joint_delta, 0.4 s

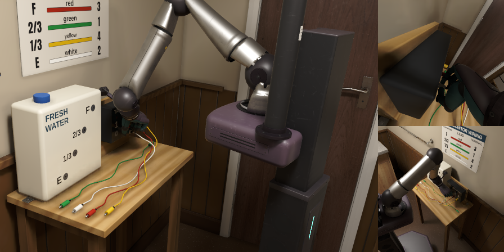R joints -8 59 28 104 90 -69 2, 519 95 890, 34 -4 -94, 19 -98 11, 0, tips 16 36 106, 18 57 108, 7 45 63, -10 43 56, -22 42 51. Torso joints 776. Base. Camera -422 996 1420, 56 -75 -35, -78 -62 8

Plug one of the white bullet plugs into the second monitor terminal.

R499506500480503500485501t505526482i506476480m500500500r499500501l500500500 B500500500
